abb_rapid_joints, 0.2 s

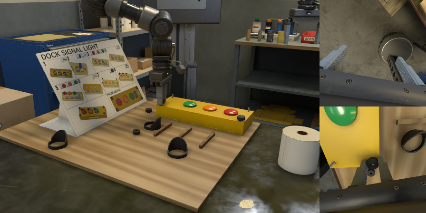R joints 81 12 -111 103 -70 -13 112, 430 -90 78, 0 0 -100, 93 -37 0, 24. L joints -18 120 3 136 -58 8 144, 321 462 284, 0 0 -100, 0 -100 0, 110. Torso joints 831. Base. Camera 1537 -102 458, -94 1 -34, 1 100 0
T_ROB_R: MoveAbsJ [80.9,11.6,-110.6,102.9,-69.9,-13.4,112.1], vmax, fine, tool0;
T_ROB_R: g_MoveTo 24.4;
T_ROB_L: MoveAbsJ [-18.3,119.7,3.3,136.0,-58.1,7.9,144.0], vmax, fine, tool0;
T_ROB_L: g_MoveTo 110.0;
Set_torso [830.8];
Set_base [0.0,0.0,0.0];

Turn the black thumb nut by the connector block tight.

T_ROB_R: MoveAbsJ [79.3,12.2,-108.5,102.5,-71.7,-14.5,143.2], vmax, fine, tool0;
T_ROB_R: g_MoveTo 16.0;
T_ROB_L: MoveAbsJ [-18.3,119.8,3.4,136.0,-58.1,8.0,144.0], vmax, fine, tool0;
